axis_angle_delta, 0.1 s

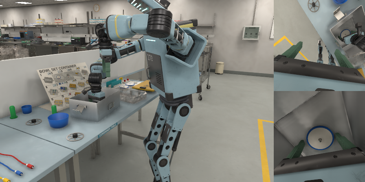R 469 -14 16, 0 0 -100, 61 -79 0, 104. L 432 218 304, 0 0 -100, 0 -100 0, 110. Base. Camera 577 1258 510, -28 -92 -28, -96 29 1

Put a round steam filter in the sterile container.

right position: 0.1 -0.2 -0.2; rotation: -0.10 0.38 -0.92 0.1; gripper: 10.4
left position: 0.0 0.0 0.0
base: 0.0 0.0 0.0
